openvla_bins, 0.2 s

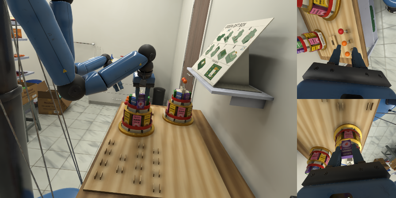R -33 -8 885, -12 80 58, -98 -2 -17, 35. L -203 -72 1266, 42 91 3, -74 32 59, 36. Base. Camera 523, 11 -94 -33

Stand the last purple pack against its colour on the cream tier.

135 122 135 132 101 117 87 128 128 128 128 128 128 97 128 128 128
